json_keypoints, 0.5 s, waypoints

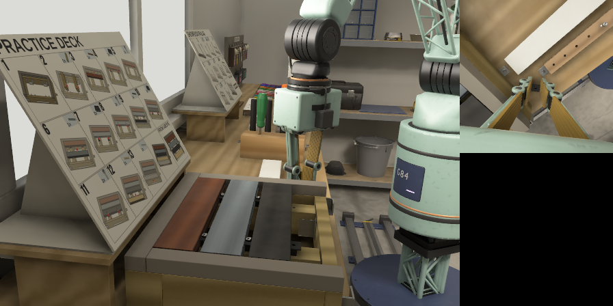R 705 273 26, 0 0 -100, -97 -22 0, 23. Base. Camera 1185 1058 388, -35 -89 -28, -93 36 3
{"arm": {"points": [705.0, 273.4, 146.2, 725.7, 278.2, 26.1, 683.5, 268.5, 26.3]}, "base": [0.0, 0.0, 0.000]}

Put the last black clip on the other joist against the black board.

{"arm": {"points": [705.0, 273.3, 170.4, 714.7, 275.6, 50.4, 694.9, 271.1, 50.5]}, "base": [0.0, 0.1, 0.000]}
